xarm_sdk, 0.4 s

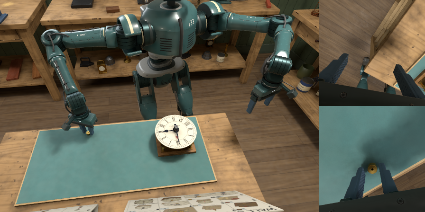R 251 -506 832, -1 0 -100, -61 -79 1, 28. L 520 197 994, 0 0 -100, 9 -100 0, 90. Base. Camera 916 -423 1632, -63 27 -73, 38 93 1
right.set_servo_cartesian([251.4, -505.5, 832.3, 179.4, 0.4, -37.9])
right.set_gripper_position(220)
left.set_servo_cartesian([519.9, 197.1, 994.2, -179.9, -0.2, 5.1])
left.set_gripper_position(696)
base.move(0.0, 0.0, 0.0)

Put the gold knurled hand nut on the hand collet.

right.set_servo_cartesian([251.4, -505.7, 824.8, 179.4, 0.3, -37.9])
